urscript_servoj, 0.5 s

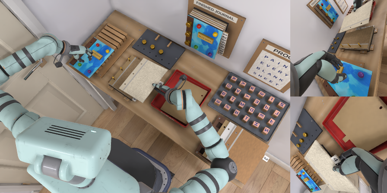R joints 54 33 -45 106 -130 75 -45, 468 60 111, 7 99 -12, 9 -13 -99, 0, tips 12 35 104, 19 45 104, 5 44 105. L joints -15 96 15 109 122 -54 -9, 415 425 119, -1 0 -100, -83 55 1, 21, tips 13 -23 104, 20 -56 105, 5 -56 105. Torso joints 242. Base. Camera 163 -223 1029, 24 29 -92, 54 -83 -12
servoj([0.9489, 0.5787, -0.7777, 1.8445, -2.2607, 1.3079, -0.7839]) # right
rq_move(255) # right
set_thumb([0.012, 0.035, 0.104]) # right
set_index([0.019, 0.045, 0.104]) # right
set_middle([0.005, 0.044, 0.105]) # right
servoj([-0.2657, 1.6728, 0.2589, 1.9105, 2.1335, -0.9476, -0.1587]) # left
rq_move(190) # left
set_thumb([0.013, -0.023, 0.104]) # left
set_index([0.020, -0.056, 0.105]) # left
set_middle([0.005, -0.056, 0.105]) # left
set_torso([0.242])
set_base([0.000, 0.000, 0.0000])

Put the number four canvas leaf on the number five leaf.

servoj([1.0527, 0.3188, -0.8719, 1.6005, -2.3841, 1.2537, -0.7246]) # right
set_thumb([0.015, 0.072, 0.079]) # right
set_index([0.016, 0.029, 0.095]) # right
set_middle([0.003, 0.023, 0.090]) # right
servoj([-0.2699, 1.6731, 0.2666, 1.9136, 2.1329, -0.9498, -0.1543]) # left
rq_move(189) # left
set_thumb([0.013, -0.022, 0.104]) # left
set_middle([0.005, -0.057, 0.105]) # left
set_base([0.000, 0.000, -0.0003])
